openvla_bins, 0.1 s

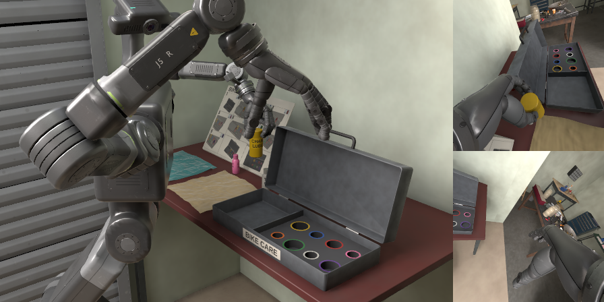R 96 -33 814, 2 94 34, 100 -3 1, 96, tips 15 -12 123, 21 106 124, 4 106 125, -13 107 122, -28 104 102. L 100 -60 1657, -12 99 3, -91 -12 41, 37, tips 15 -20 124, 24 -71 125, 6 -72 125, -10 -42 56, -22 -42 51. Base. Camera 736, -2 -94 -34

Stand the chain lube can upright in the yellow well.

128 128 128 128 128 128 255 128 128 128 128 128 128 128 128 128 128 128 128 128 128 128 126 137 113 127 121 126 59 128 128 128 128 128 128 128 128 128 128 128 128 128 128 128 128 128 128
